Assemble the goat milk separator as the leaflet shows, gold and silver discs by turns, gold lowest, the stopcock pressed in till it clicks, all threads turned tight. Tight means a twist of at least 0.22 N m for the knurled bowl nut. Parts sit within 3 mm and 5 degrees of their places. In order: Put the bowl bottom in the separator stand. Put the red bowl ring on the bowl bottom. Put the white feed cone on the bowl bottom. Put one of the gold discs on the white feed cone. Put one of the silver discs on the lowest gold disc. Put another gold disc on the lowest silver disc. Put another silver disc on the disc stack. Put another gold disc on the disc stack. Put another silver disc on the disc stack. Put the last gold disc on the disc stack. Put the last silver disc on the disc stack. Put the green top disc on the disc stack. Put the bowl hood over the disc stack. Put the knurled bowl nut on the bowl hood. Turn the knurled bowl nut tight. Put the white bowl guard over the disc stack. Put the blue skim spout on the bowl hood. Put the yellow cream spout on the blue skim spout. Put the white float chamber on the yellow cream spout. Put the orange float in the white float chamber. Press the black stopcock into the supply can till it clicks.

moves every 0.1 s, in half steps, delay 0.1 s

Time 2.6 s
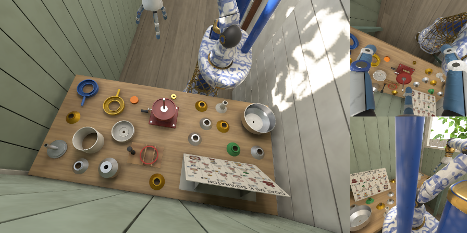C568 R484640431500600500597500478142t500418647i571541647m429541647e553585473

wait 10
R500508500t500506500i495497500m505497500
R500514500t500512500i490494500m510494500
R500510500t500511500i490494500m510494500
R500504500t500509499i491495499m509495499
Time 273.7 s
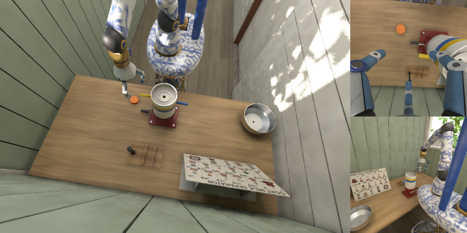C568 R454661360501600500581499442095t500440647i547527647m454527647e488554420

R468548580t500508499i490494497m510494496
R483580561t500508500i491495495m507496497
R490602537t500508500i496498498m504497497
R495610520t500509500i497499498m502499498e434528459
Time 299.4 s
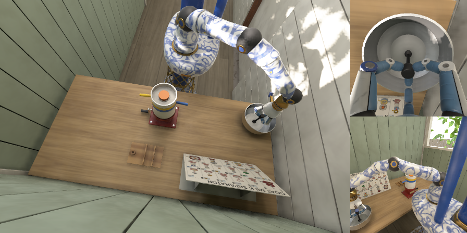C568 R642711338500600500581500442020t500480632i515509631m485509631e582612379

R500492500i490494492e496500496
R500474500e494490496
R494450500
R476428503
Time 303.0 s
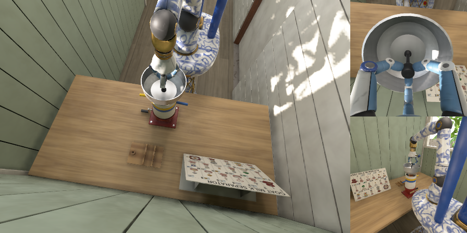C568 R498639349500600500581500442020t500480632i515508631m485509632e521553423

R502496500
hold
hold
hold
R500512500
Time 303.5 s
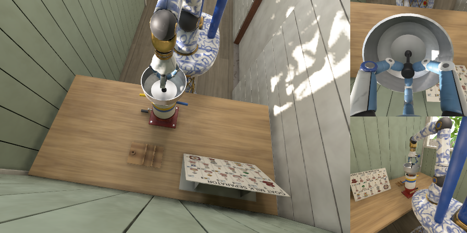C568 R498639348500600500581500442020t500480632i515508631m485509632e521553423

R502528500
R502534500
R502528500
R500514502
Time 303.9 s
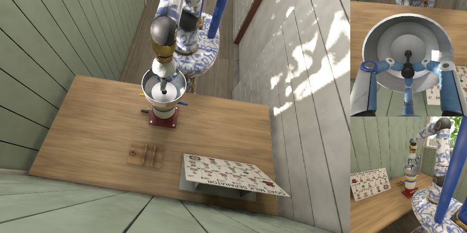C568 R498645348500600500581500442020t500480632i515508631m485509632e520554421

R500502500
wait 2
R500502500t500503498i495497496m505497496
Rt500501500i499500500m501500500
Rt500499500i501500500m499500500
Rt500498500i501501500m498501500
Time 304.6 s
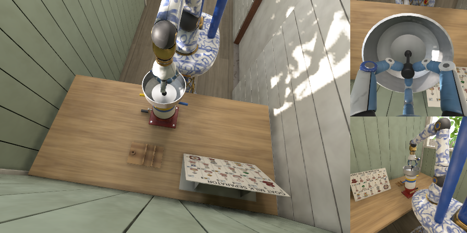C568 R498646348500600500581500442023t500479632i517509631m484509632e520554421

Rt500497500i502501500m498501500
Rt500497500i502501500m498501500
Rt500492501i508505501m492505501
Rt500489503i512507504m487507504
Rt500487509i515509510m484509510
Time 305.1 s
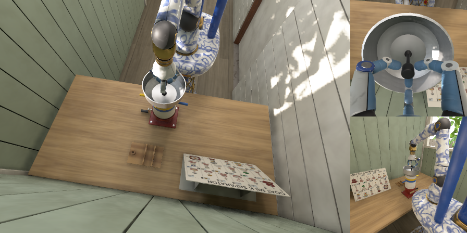C568 R498646348500600500581500442039t500471633i523513633m477513633e520554421

Rt500487513i511507512m488507512
Rt500491510i508505509m492505509
Ri505503505m495503505
Rt500497502
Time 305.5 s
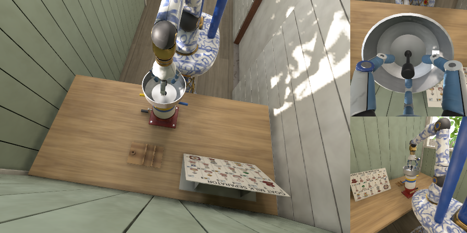C568 R498646348500600500581500442067t500458646i536521645m464521645e520554421

Rt500499500
hold
hold
Rt500499500
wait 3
R500486500
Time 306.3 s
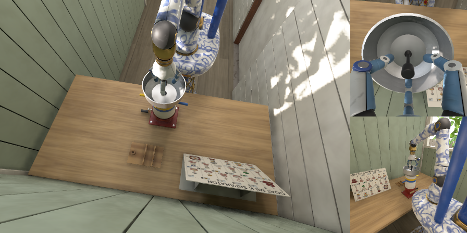C568 R498646348500600500581500442071t500456646i538522646m462522646e520554421

R500464500
R504438502
R512418503
R536424506500494500500
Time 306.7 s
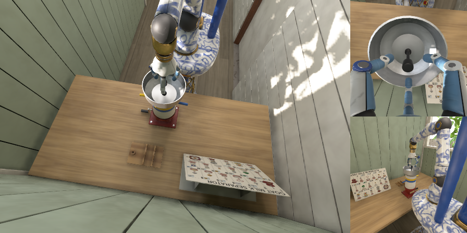C568 R499637349500600499581500442071t500456646i538522646m462522646e522553425

R571454511500486500500
R595482515502480500500
R605494517502476500500
R603496517502472500500
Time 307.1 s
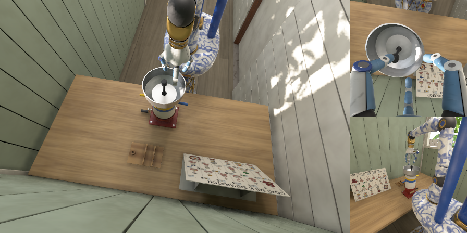C568 R514629351499600500587500451071t500456646i538522646m462522646e527552431

R603496517500470498500
R603498517500472498500
R601498515500474498500
R589498514502476498500
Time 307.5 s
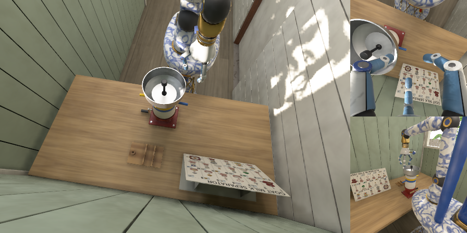C568 R536628354499600499595501470071t500456646i538522646m462522646e530551435

R569498511502480498500
R542500508500488498500
R518500503
hold
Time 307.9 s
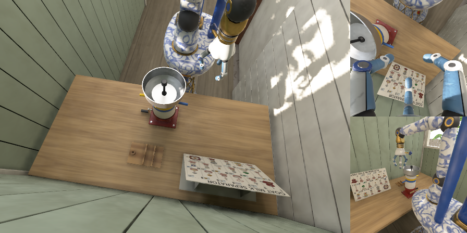C568 R549628356500600500598500481071t500456646i538522646m462522646e531551435

hold
hold
hold
hold
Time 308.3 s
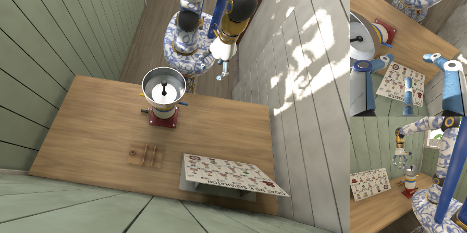C568 R549628356500600500598500481071t500456646i538522646m462522646e531551434

hold
hold
hold
hold
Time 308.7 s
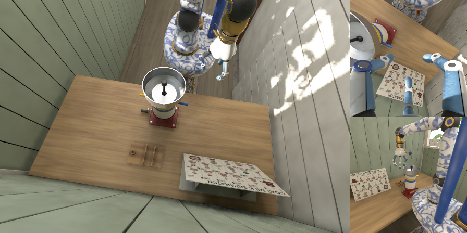C568 R549628356500600500598500481071t500456646i538522646m462522646e531551434

hold
hold
hold
hold
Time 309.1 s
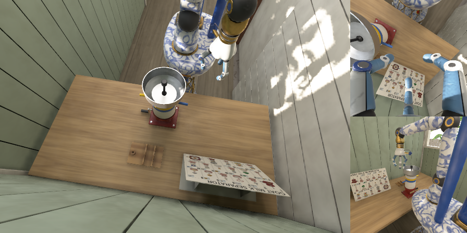C568 R549628356500600500598500481071t500456646i538522646m462522646e531551434

done
